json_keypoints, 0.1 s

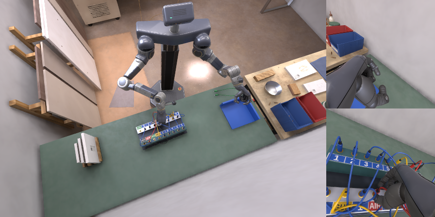R 570 -98 950, 1 14 -99, 99 -12 0, 9, tips 15 30 125, 15 63 125, 6 44 74, -10 41 66, -21 39 60. L 553 431 1173, 73 -22 -65, -29 -96 0, 14, tips 17 -26 107, 18 -68 108, 7 -44 74, -10 -40 66, -22 -39 60. Base. Camera 899 -150 2131, -35 4 -94, 7 100 1
{"right": {"points": [568.2, -114.0, 1068.9, 555.3, -96.1, 950.1, 584.1, -99.5, 950.0], "thumb": [15.0, 29.5, 124.7], "index": [15.4, 63.3, 125.0], "middle": [6.2, 43.7, 74.2], "ring": [-9.6, 40.7, 65.6], "little": [-21.4, 39.2, 59.5]}, "left": {"points": [465.5, 457.4, 1250.1, 548.2, 414.3, 1172.7, 558.2, 447.3, 1172.7], "thumb": [17.1, -26.3, 106.6], "index": [17.5, -67.9, 107.7], "middle": [6.6, -43.6, 74.0], "ring": [-10.0, -40.1, 65.8], "little": [-21.7, -38.7, 59.8]}, "base": [0.0, 0.0, 0.000]}

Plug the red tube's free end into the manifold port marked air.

{"right": {"points": [568.1, -114.0, 1069.7, 558.9, -96.5, 950.9, 580.3, -99.0, 950.8], "thumb": [14.9, 35.7, 124.6], "index": [15.4, 60.3, 125.0], "middle": [6.0, 43.5, 73.5], "ring": [-9.6, 40.7, 65.0], "little": [-21.3, 39.3, 59.6]}, "left": {"points": [465.4, 457.7, 1250.1, 548.1, 414.4, 1172.7, 558.2, 447.7, 1172.7], "thumb": [17.8, -25.7, 106.4], "index": [17.5, -68.4, 107.6], "middle": [6.6, -43.6, 74.1], "ring": [-10.1, -40.1, 65.5], "little": [-21.3, -39.2, 59.4]}}
